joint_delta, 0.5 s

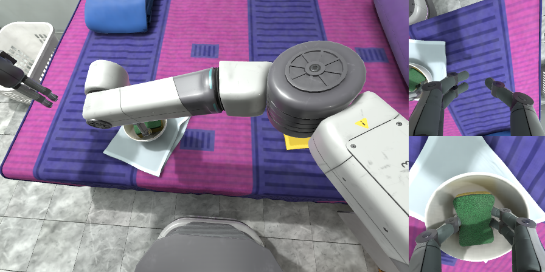R joints 112 -19 -107 72 86 -75 69, 567 246 57, 4 0 -100, 91 41 3, 43, tips 0 -31 146, 12 29 147, -12 28 147. L joints 131 88 -104 99 -90 89 82, 571 500 193, 0 0 -100, 32 95 0, 28, tips 0 23 145, 12 -22 146, -12 -22 146. Torso joints 27. Camera 330 10 600, 34 5 -94, 6 -100 -3

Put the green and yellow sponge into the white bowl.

R498500499497499501498485t500505499i500496499m500496500 L500500500500500500500499t500501500i500500500m500499500
